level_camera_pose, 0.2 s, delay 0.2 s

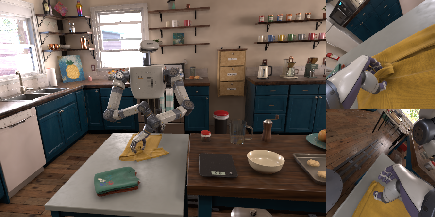R -66 627 1646, 1 100 0, 100 -1 -5, 39, tips 15 20 124, 21 74 125, 4 74 125, -13 75 122, -28 77 109. L -189 664 1376, 0 100 0, 99 0 16, 38, tips 15 -25 123, 21 -77 125, 4 -79 124, -13 -75 122, -27 -77 110. Base. Camera 1481, -1 27 96, 100 4 0
R484657661501600500600499495039t500500500i500500500m500500500r500500500l500500500 L453666594500600500599500516038t500500500i500500500m500500500r500500500l500500500 B500500500

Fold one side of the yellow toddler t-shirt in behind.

R483657661501600500600499495039 L453666594500600500599500516040t500503501i500501500m500503501r500503500l500503500
